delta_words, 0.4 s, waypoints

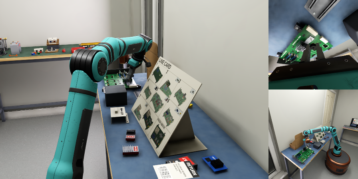R -39 480 1519, -37 91 16, -40 0 -91, 20. Base. Camera 1422, -1 35 94, 100 2 0

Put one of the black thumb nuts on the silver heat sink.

R left 3 down 20 away 11 ccw 1 close 20 B500499500
